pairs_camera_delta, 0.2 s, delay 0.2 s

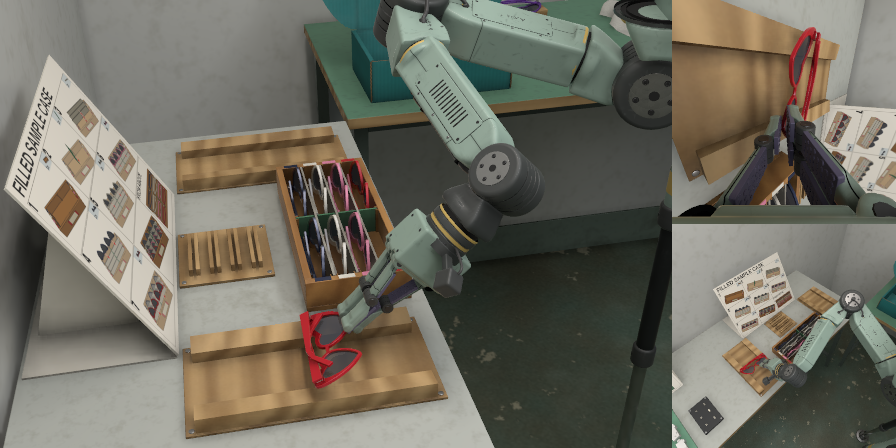R 26 113 1035, -70 67 26, -69 -54 -48, 6. Base. Camera 693, -3 -85 -52

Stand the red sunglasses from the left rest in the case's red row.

position x=+3 y=-66 z=-20 rotation rx=+1.0 ry=+3.3 rz=-7.7 grip=-6 | base forward=+0 left=+0 turn_left=+0.0
